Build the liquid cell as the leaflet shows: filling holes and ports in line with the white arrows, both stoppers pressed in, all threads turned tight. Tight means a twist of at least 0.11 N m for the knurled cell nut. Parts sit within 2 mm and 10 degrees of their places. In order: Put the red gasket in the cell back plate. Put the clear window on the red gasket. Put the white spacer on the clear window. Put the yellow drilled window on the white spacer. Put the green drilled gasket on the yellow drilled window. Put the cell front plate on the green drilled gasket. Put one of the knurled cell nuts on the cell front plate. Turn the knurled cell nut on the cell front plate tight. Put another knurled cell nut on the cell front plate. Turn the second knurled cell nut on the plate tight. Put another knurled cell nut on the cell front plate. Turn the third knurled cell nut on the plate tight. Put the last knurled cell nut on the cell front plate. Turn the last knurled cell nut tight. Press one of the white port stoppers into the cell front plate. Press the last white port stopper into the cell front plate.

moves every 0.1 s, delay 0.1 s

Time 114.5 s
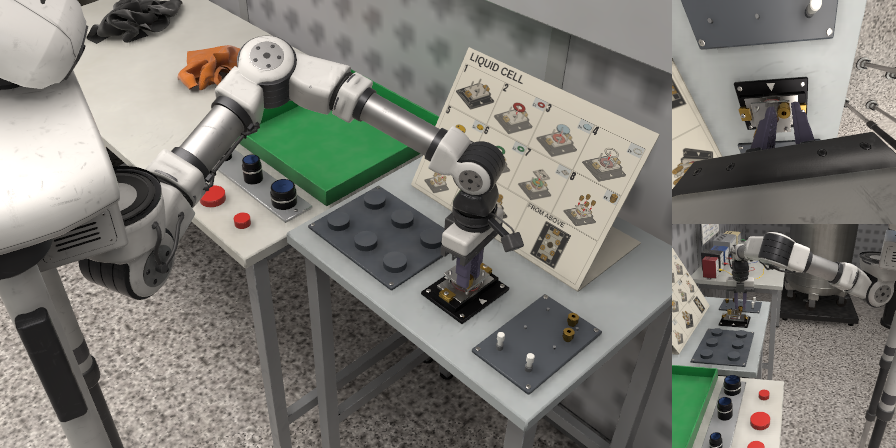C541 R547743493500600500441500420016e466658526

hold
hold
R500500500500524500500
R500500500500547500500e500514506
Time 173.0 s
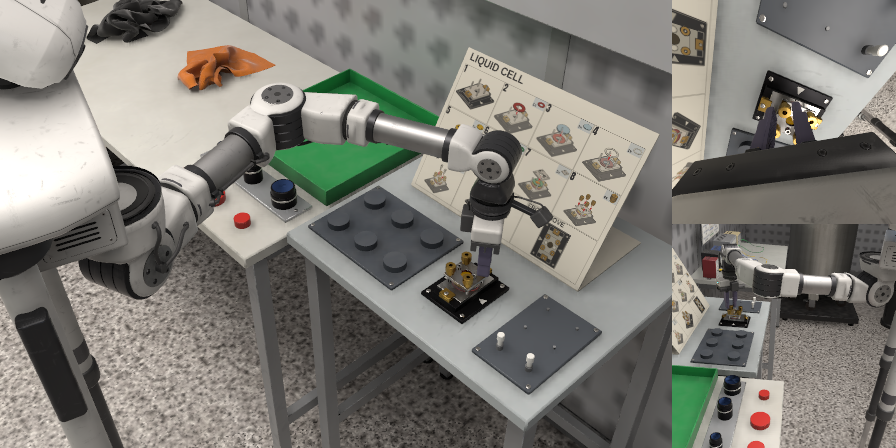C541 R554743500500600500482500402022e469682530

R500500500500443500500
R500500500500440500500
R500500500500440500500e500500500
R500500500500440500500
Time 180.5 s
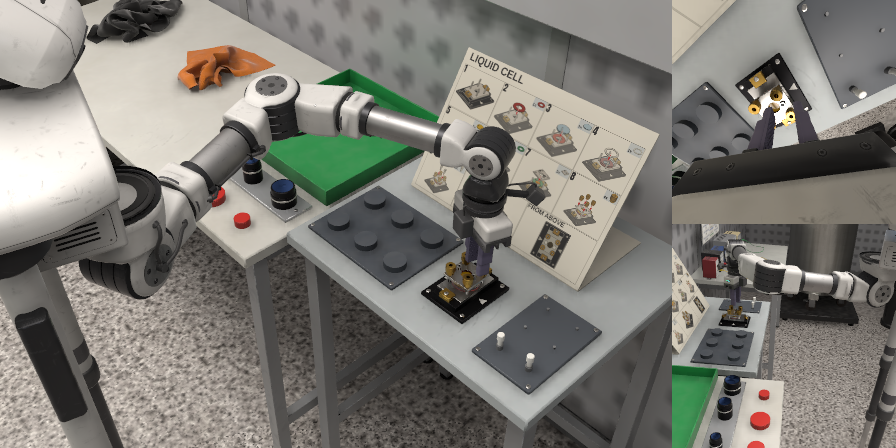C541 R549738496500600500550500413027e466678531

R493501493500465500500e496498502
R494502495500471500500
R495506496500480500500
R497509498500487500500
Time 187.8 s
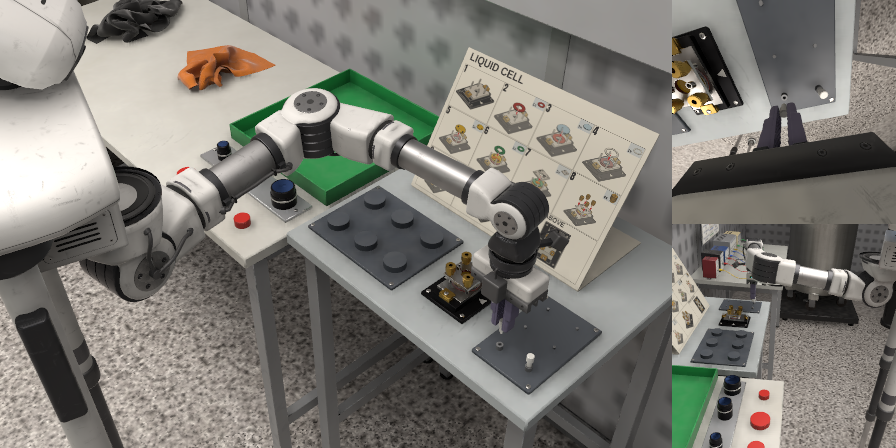C541 R557738466500600500565500424010e481675519

R489486538500512500500
R485495548500516500500
R483500554500517500500
R483500553500517501500
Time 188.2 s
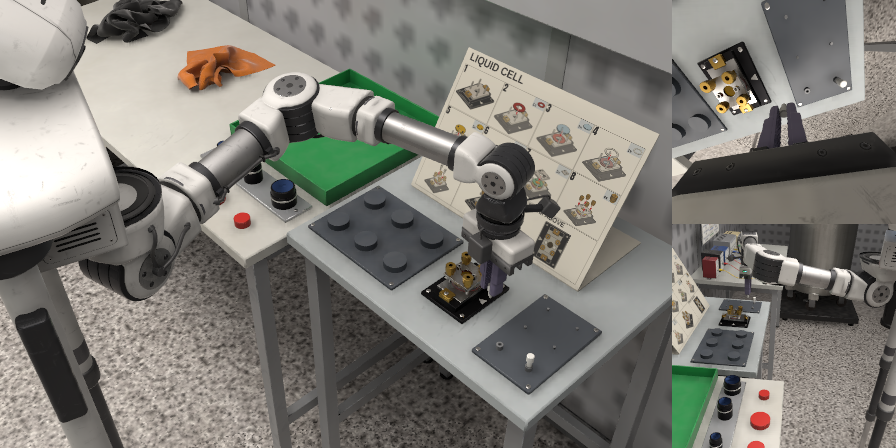C541 R551732482500600500551500414010e470674528

R486500548500515501500
R488501539500513500500
R491506528500509500500
R494510517501506500500
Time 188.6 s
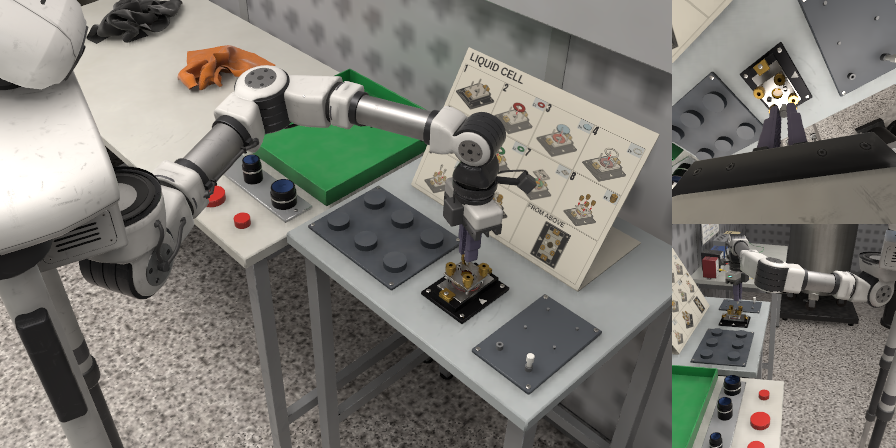C541 R545733500500600499532499405010e460676534

R498513508
R500511503
R500506500
hold
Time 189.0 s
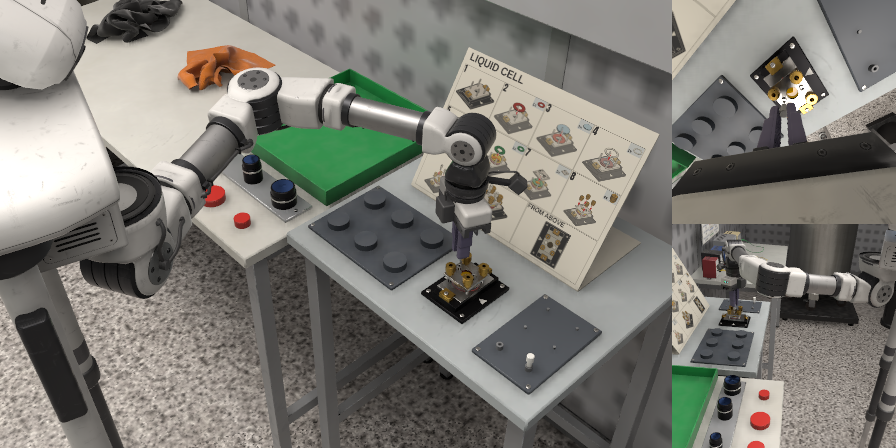C541 R544737503500600500529500404010e459678535

hold
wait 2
R500502500
R500504500500499500500
R500505500500496500500
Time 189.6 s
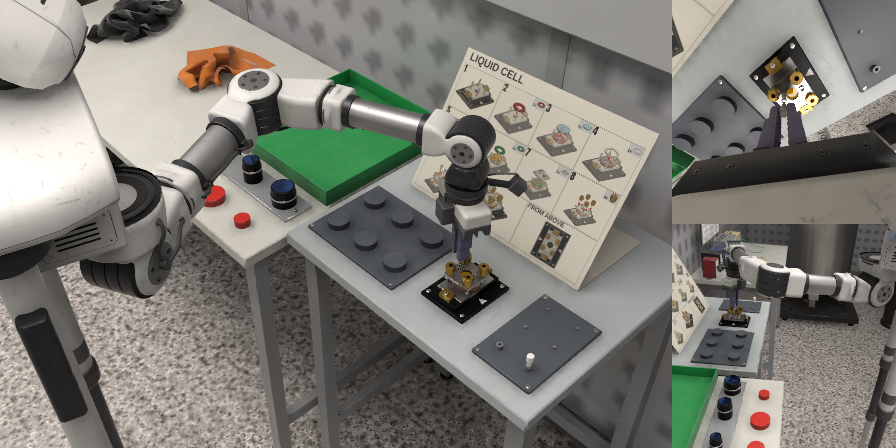C541 R544738503500600500529500404010e459678535

R500505500500493500500
R500505500500489500500
R500505500500486500500
R500504500500483500500
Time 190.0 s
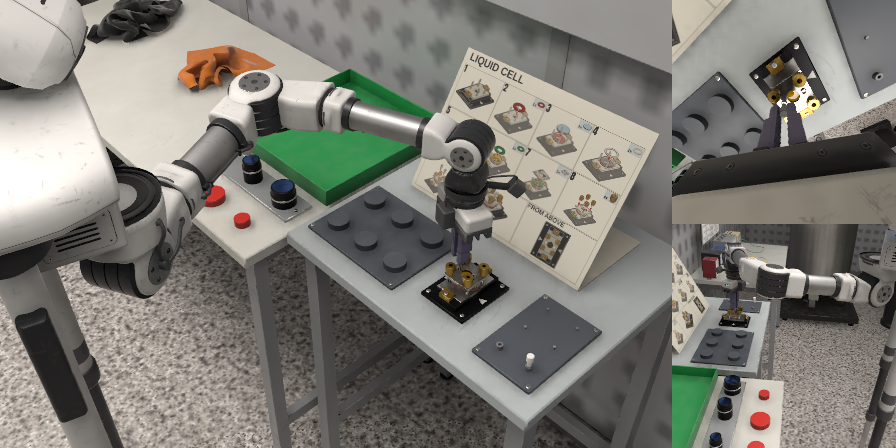C541 R544740503500600500540500408010e459678535

R500502500500483500500
R500502500500483500500
R500502500500484500500
R500502500500489500500
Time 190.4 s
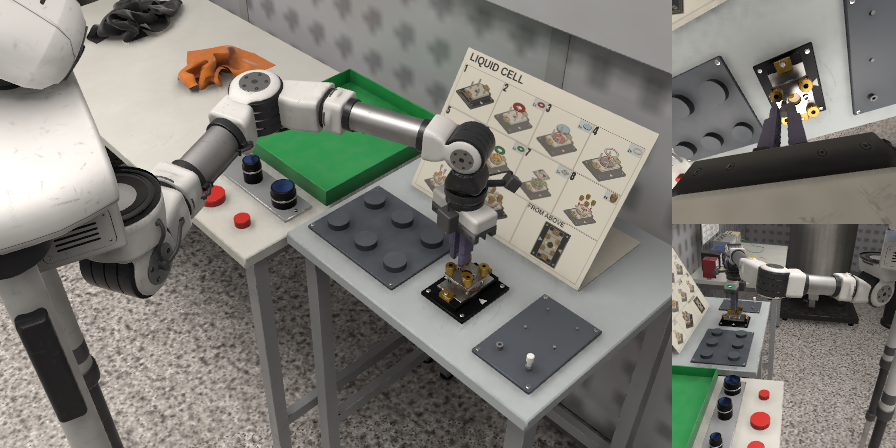C541 R544740503500600500561500421010e459678535

hold
hold
R500504500
R500506500
R500509500
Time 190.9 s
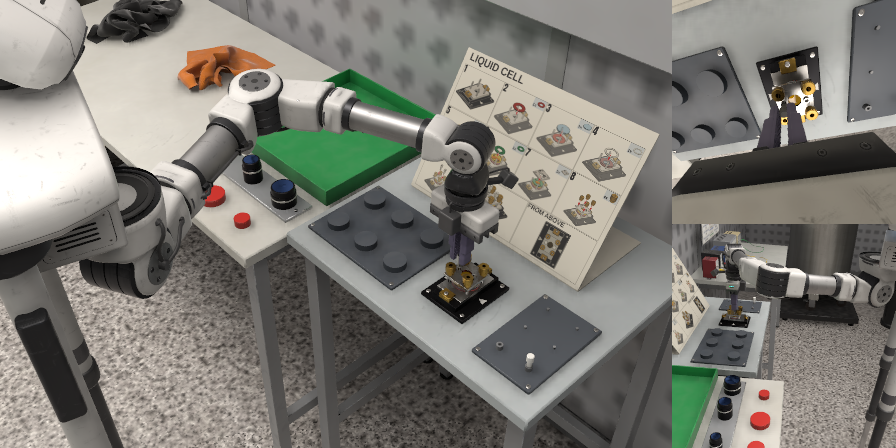C541 R544740503500600500566500425010e459678535

R500511500
R500513500
R500515500
hold
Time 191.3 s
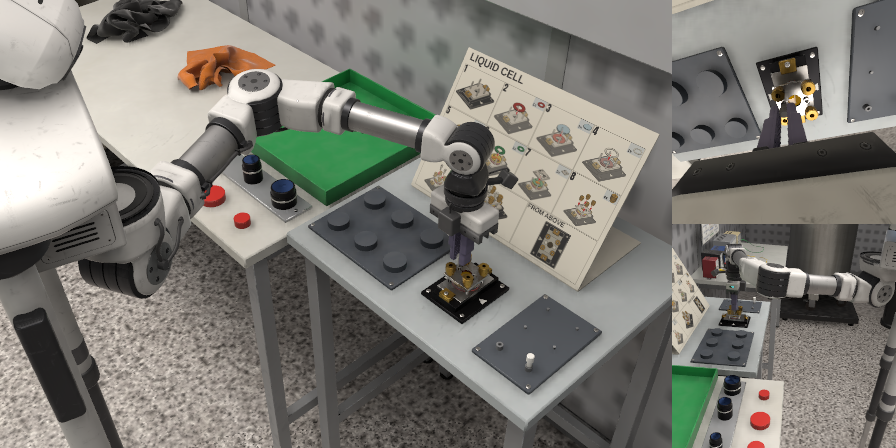C541 R544740503500600501566500425010e459678535

hold
R500514500
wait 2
R500510500
R500506500
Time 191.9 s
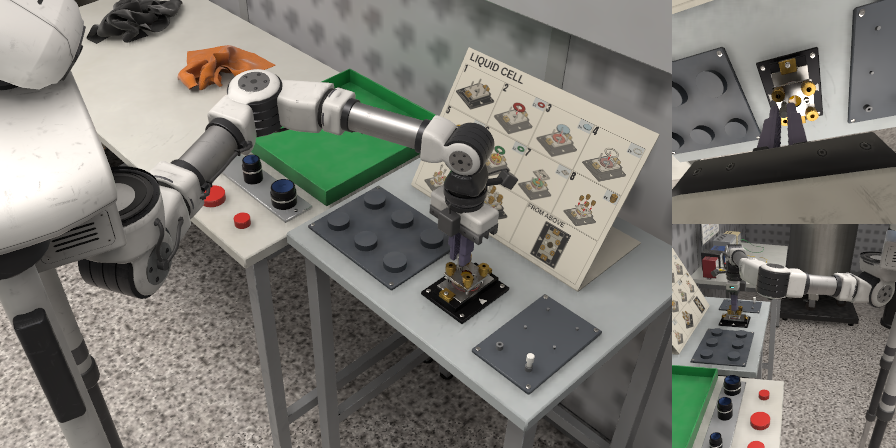C541 R544741503500600501566500425010e459678535

R500502500
R500499500
hold
hold
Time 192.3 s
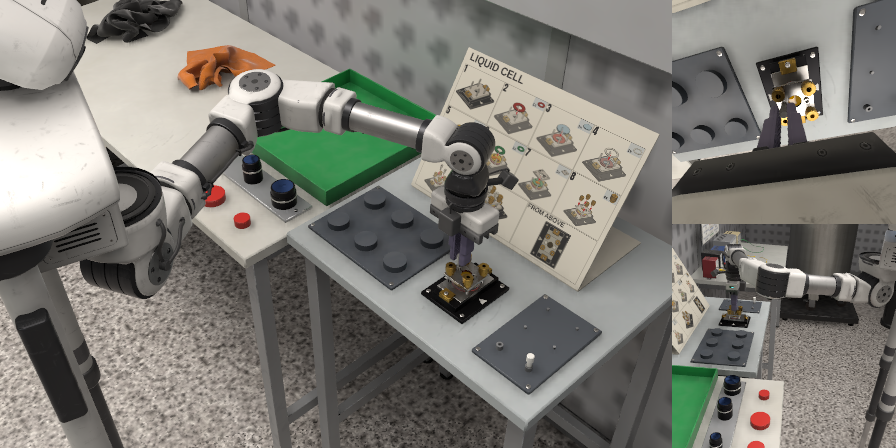C541 R544741503500600500566500425010e459678535

hold
R500499500500500500514
hold
hold
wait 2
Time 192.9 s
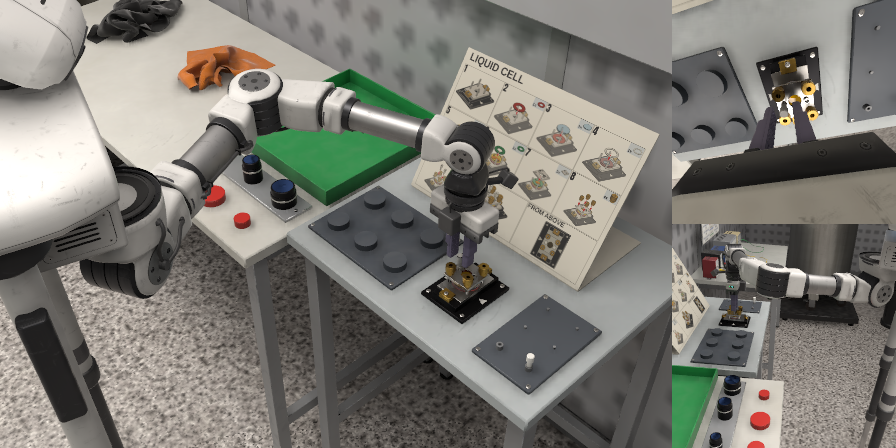C541 R544740503500600500566500425024e459678535

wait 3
R500494500
R500488498
R504485491
R508488480
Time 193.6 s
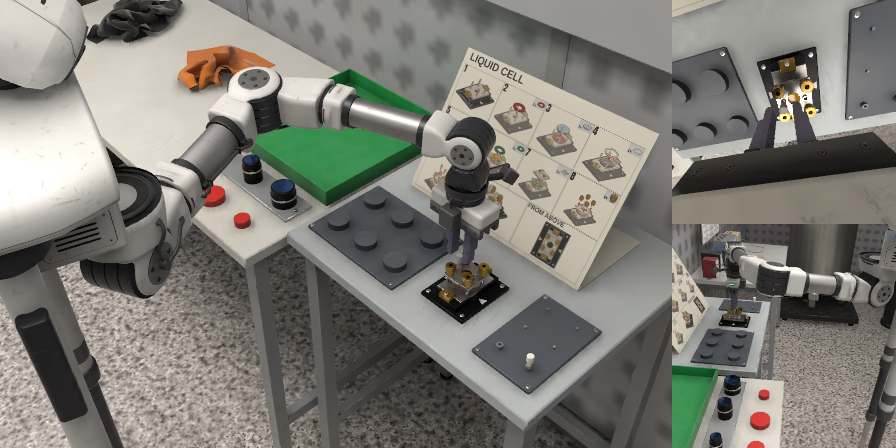C541 R544736502500600500566500425024e460676534

R514494467
R518499457
R521501451
R522502449
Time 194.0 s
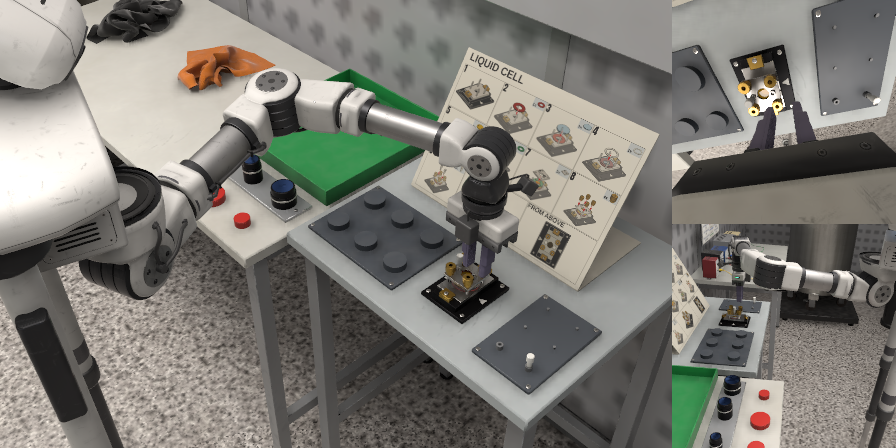C541 R552735487500600500566500425024e471675527

R522502448
R522502449
R522503451
R520505455
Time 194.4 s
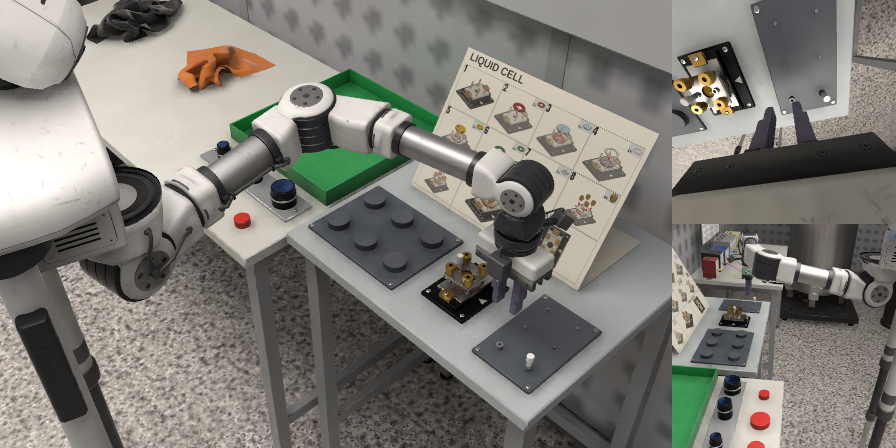C541 R561736466499600500566501425024e485676515

R515511465
R510516475
R506515486
R503510492
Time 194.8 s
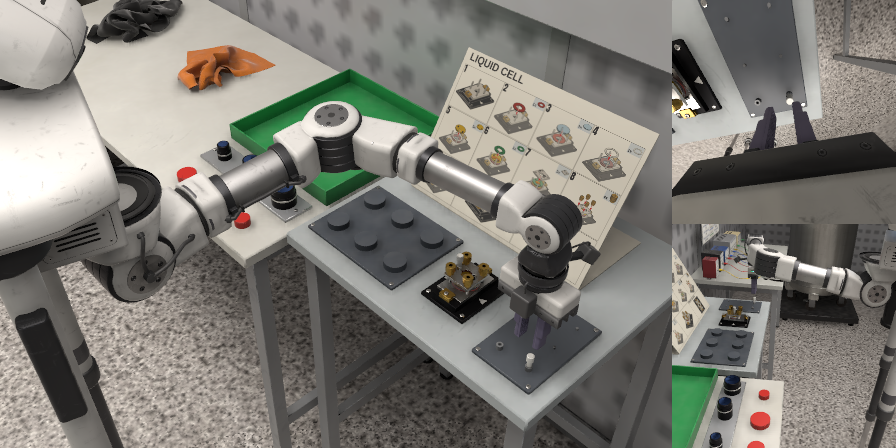C541 R566741455499600500566501425024e492679507

R502505498
hold
R500501500
hold
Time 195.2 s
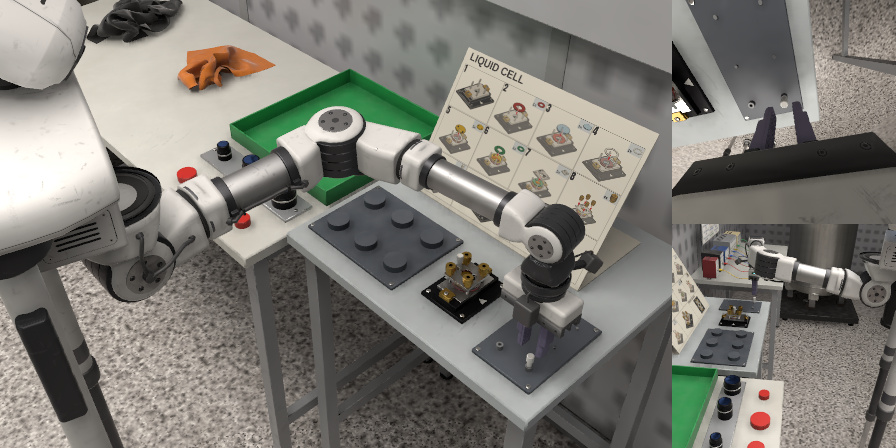C541 R567742454500600500566500425024e493679506

hold
hold
R500504500
R500509500
R500514500
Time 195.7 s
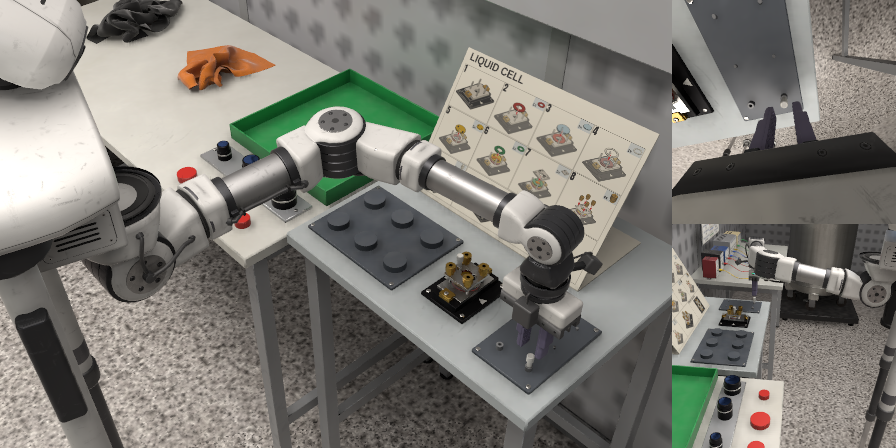C541 R567745454500600500566500425024e493680506

R500515500
R500512500
R500508500
R500504500
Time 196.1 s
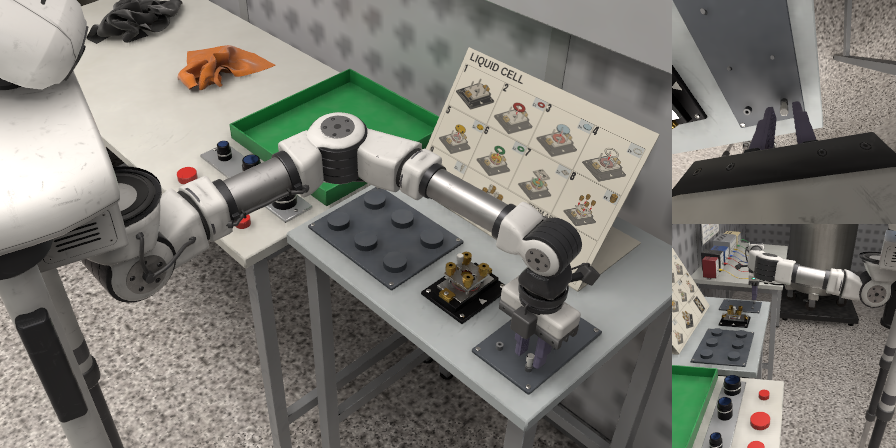C541 R567749454500600500566501425024e493682506

hold
hold
R500500500499500500476
hold
R500500500500500500500
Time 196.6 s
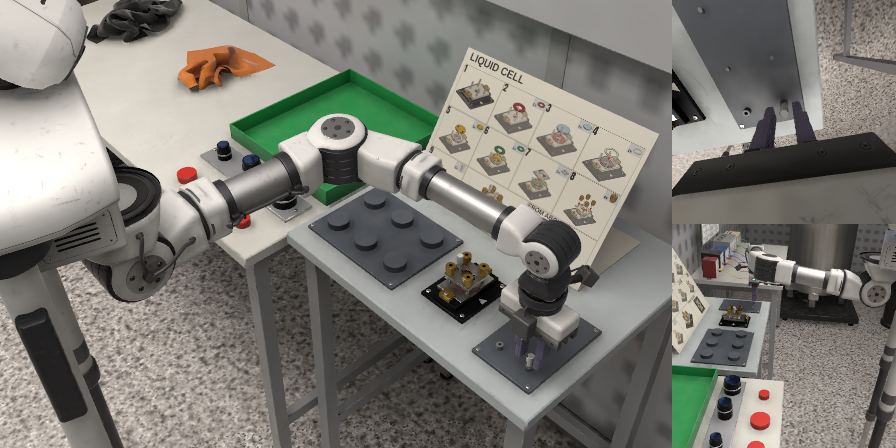C541 R567749454500600500566500425024e493683507

hold
hold
hold
hold
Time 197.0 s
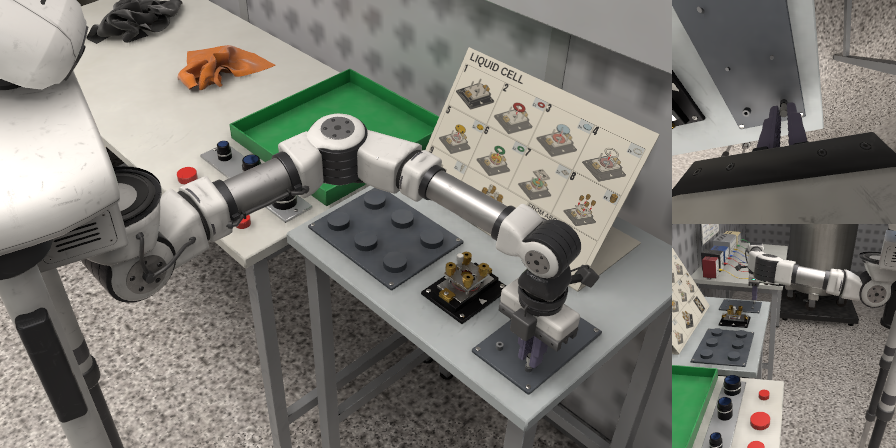C541 R567749454500600500566500425010e493683506

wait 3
R500494500
R500486500
R500474500
R499466501
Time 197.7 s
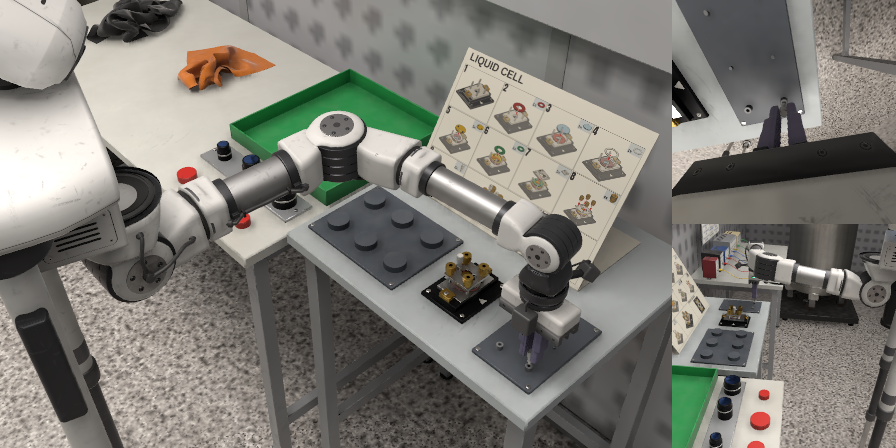C541 R567744454500600500566500425010e493680506

R497464508500502500500
R493471518500505500500
R489483532500509500500
R485494543500512500500e477501530
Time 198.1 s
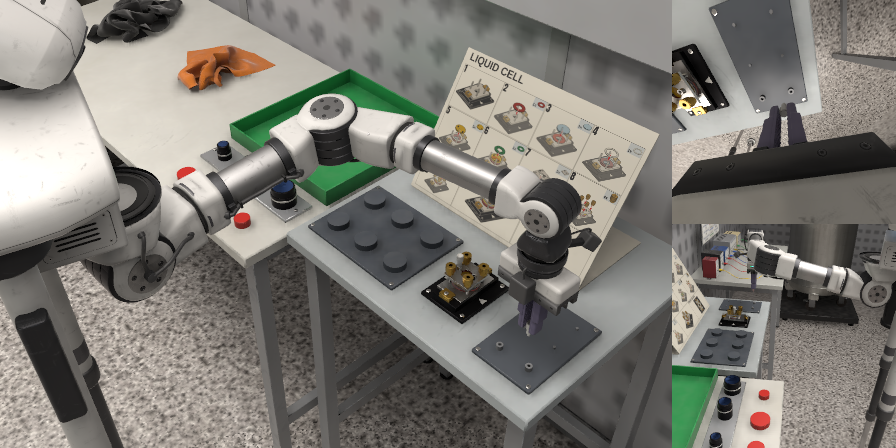C541 R564733461500600500561500421010e488674511

R482499550500514501500
R481500551500514501500
R481501550500514500500
R482500548500514500500
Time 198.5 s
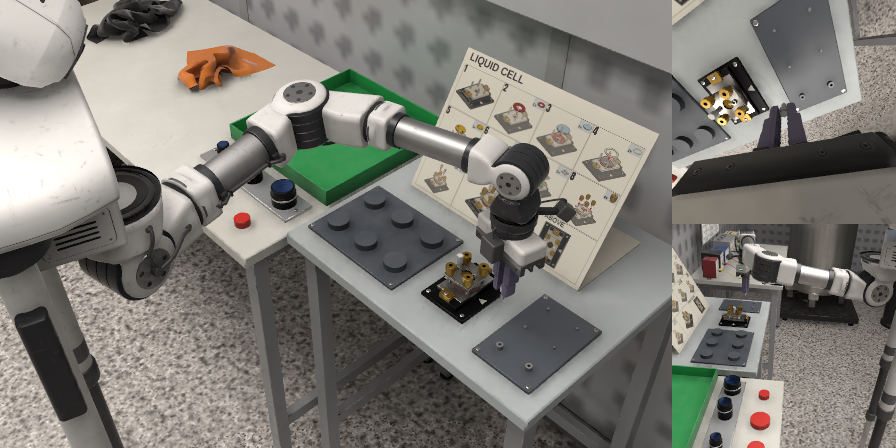C541 R556732481500600500544500410010e476676524

R485500543500512500500
R488501535500510501500
R491506524501507501500
R495511514501504500500
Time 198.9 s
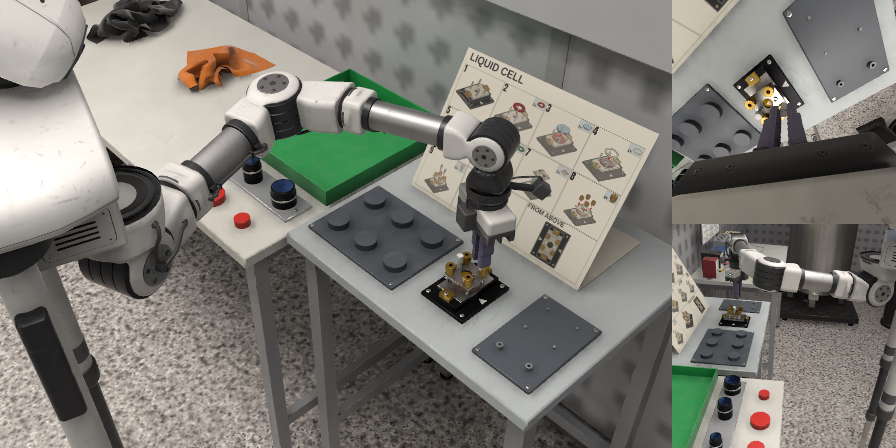C541 R550733495500600500531500405010e467677530

R498513506
R499511502
R500506500
hold
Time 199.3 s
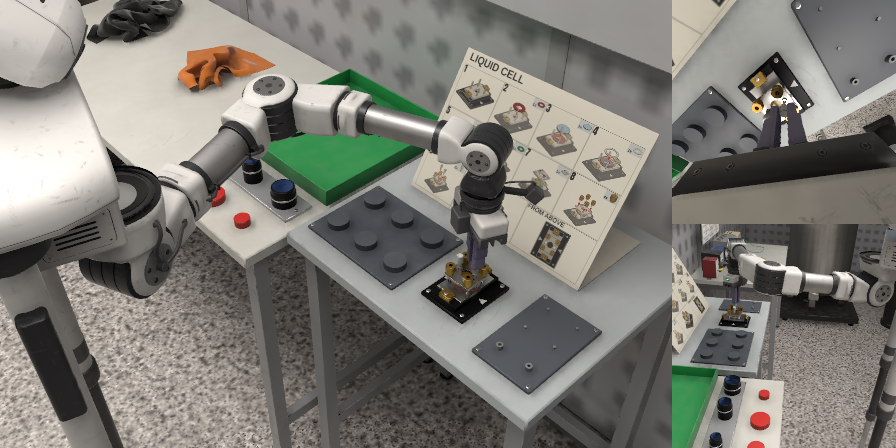C541 R550737497500600500529500404010e466678531

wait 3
R500501500
R500503500
R500505500500497500500
R500506500500493500500
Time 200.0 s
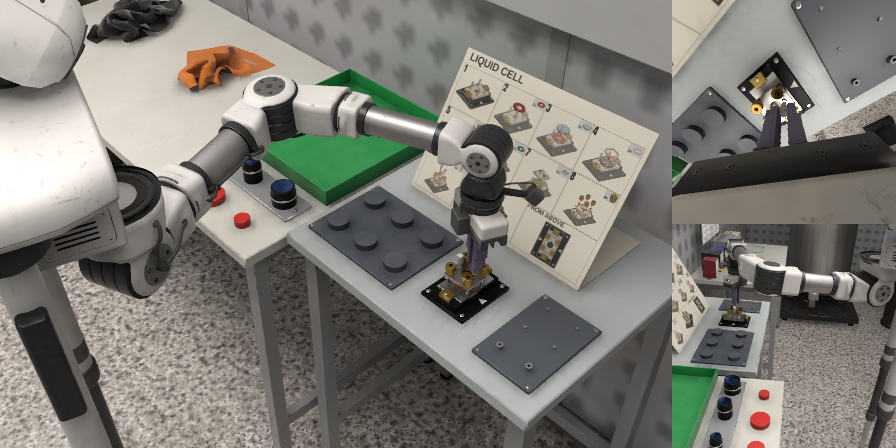C541 R550738497500600500530500405010e466679531

R500505500500488500500
R500504500500485500500
R500505500500484500500
R500505500500483500500
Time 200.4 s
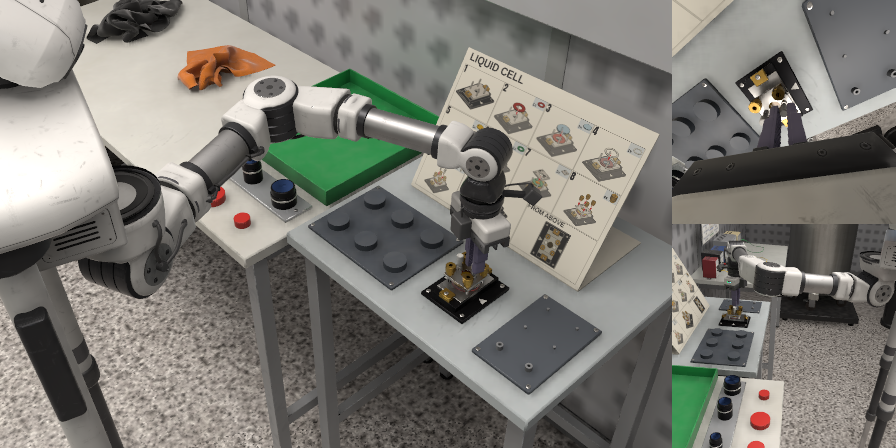C541 R549739497500600500546500411010e466679531

R500505500500482500500
R501502500500484500500
R500502500500490500500
hold
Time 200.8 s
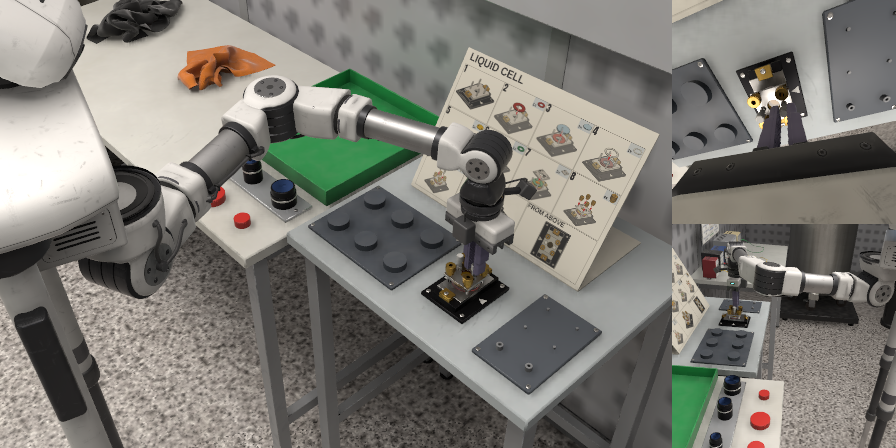C541 R550740497500600500564500423010e466679531

hold
R500504500
R500506500
R500509500
R500511500
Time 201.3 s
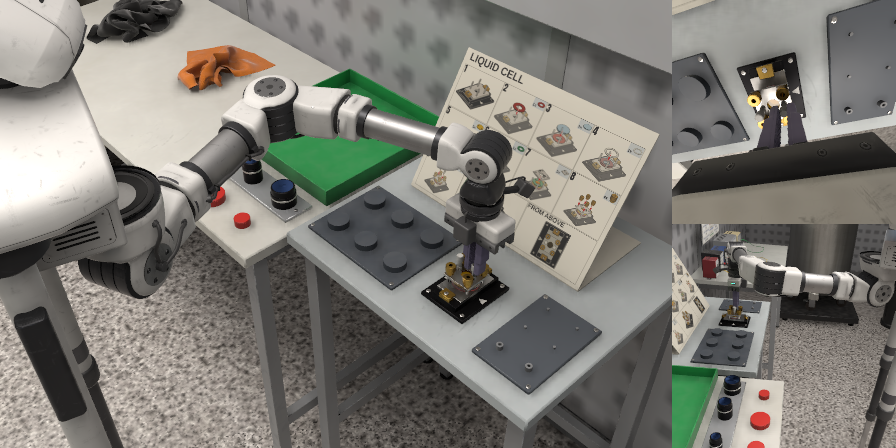C541 R549740497500600500566500425010e466679531

R500513501
R501514501
R501515501
hold
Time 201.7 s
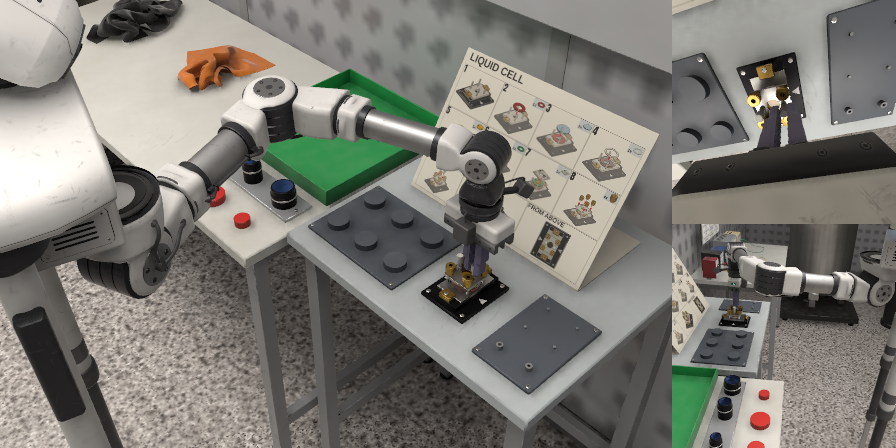C541 R549740497500600500566500425010e466679531

hold
hold
R500509500
R500506500
R500502500
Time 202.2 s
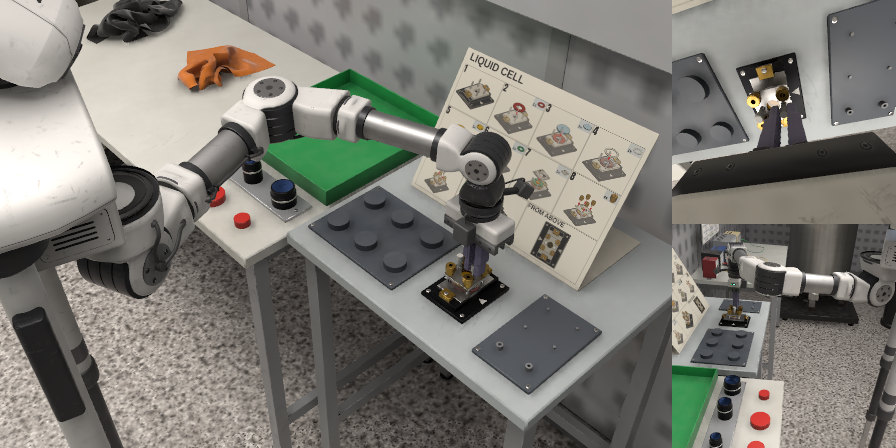C541 R549741497500600501566500425010e466679531

R500500500
R500499500
hold
hold
R500499500500500500514
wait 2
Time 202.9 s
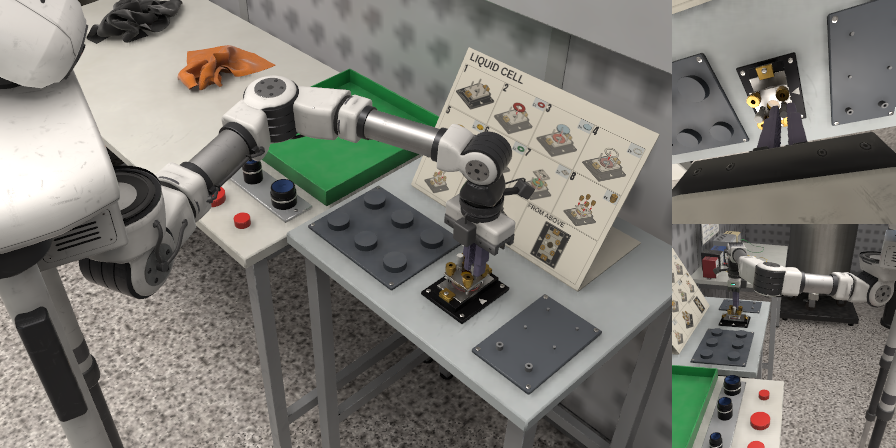C541 R549741497500600500566500424010e466679531

hold
hold
hold
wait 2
R500494500
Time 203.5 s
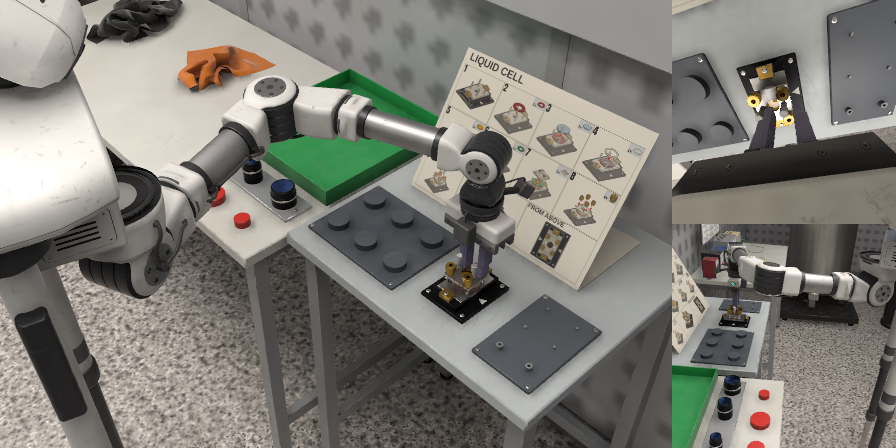C541 R550740497500600500566500424024e466679531

R500487500500500500540
R496476500500500500540
R491470500500500500540
R485470500500500500540
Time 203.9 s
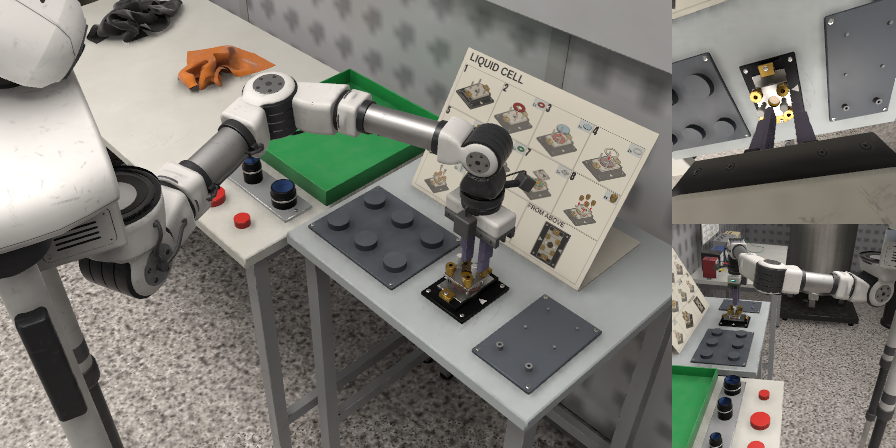C541 R549734497500600500566500424024e464675532

R483475499500500500540
R486484499500500501540
R491490499500500501540
R496496499499500500540
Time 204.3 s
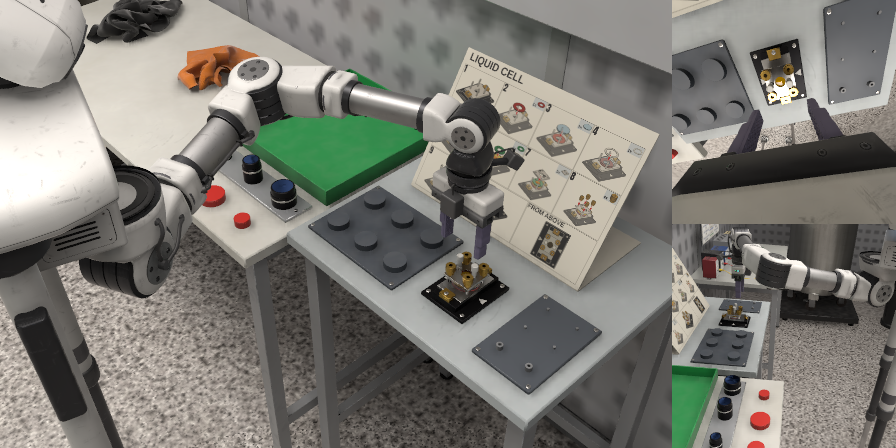C541 R543725496500600500566500424077e460671533

hold
R500500500500500500500
hold
hold
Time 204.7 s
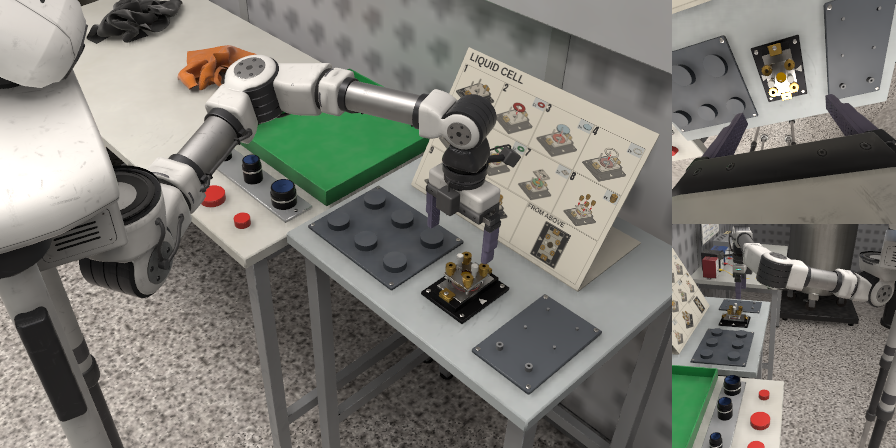C541 R542724496500600500565500424110e460670533

hold
hold
hold
hold
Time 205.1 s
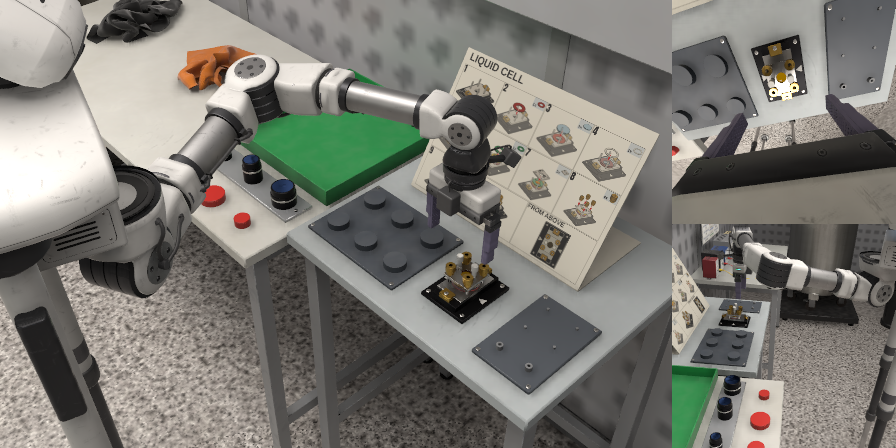C541 R542724496500600500565500424110e460670533

hold
hold
hold
hold
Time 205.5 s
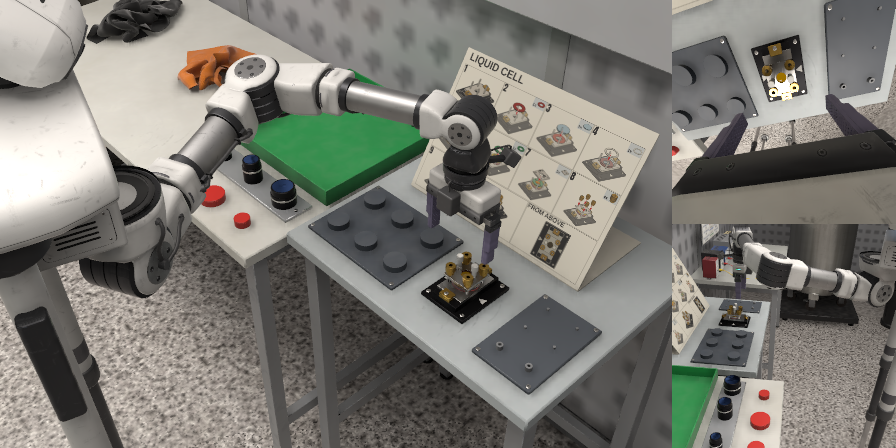C541 R542724496500600500565500424110e460670533

done
